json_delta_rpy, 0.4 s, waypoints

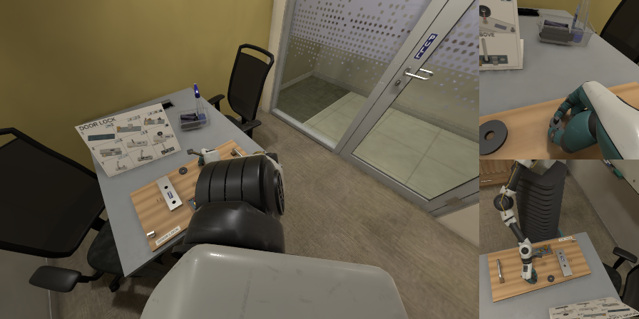R 300 -646 35, 46 6 -89, 13 -99 0, 7, tips 15 30 124, 16 60 125, 7 44 68, -10 40 60, -21 40 54. Base. Head -83 51. Camera -2 -82 795, 8 -62 -78, -99 -12 0

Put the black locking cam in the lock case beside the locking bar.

{"arm": {"position": {"x": 0.0, "y": 0.0, "z": 26.2}, "grip": 0.00, "thumb": {"thumb_x": 1.2, "thumb_y": 9.9, "thumb_z": -2.7}, "index": {"index_x": 1.6, "index_y": -9.3, "index_z": -3.2}, "middle": {"middle_x": 0.0, "middle_y": 0.0, "middle_z": -3.9}, "ring": {"ring_x": 0.0, "ring_y": 1.0, "ring_z": -2.6}, "little": {"little_x": 0.0, "little_y": 1.1, "little_z": -2.2}}}
